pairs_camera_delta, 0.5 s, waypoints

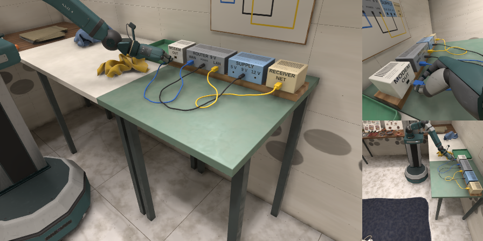R -54 -256 1023, 56 11 82, 76 33 -56, 5, tips 16 31 124, 16 58 125, 7 45 64. Base. Camera 417, -7 -82 -56

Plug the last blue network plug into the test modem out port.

position x=+10 y=-7 z=+9 rotation rx=-0.1 ry=+0.3 rz=-1.6 grip=-5 thumb thumb_x=+1 thumb_y=+6 thumb_z=-2 index index_x=+1 index_y=-7 index_z=-2 middle middle_x=+0 middle_y=+0 middle_z=+0 | base forward=+0 left=+0 turn_left=+0.0
